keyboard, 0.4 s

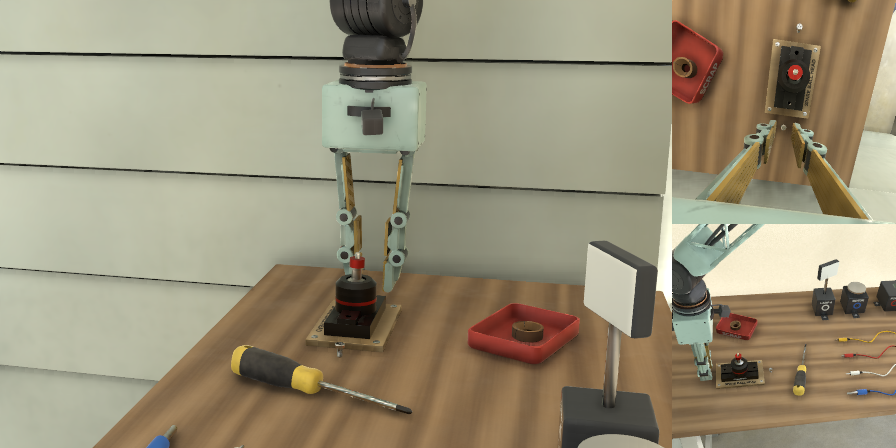R 48 340 1082, 0 100 0, -97 0 22, 32. Camera 1234, 0 25 97, 100 0 0

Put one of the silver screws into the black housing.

> f11 w1 x10
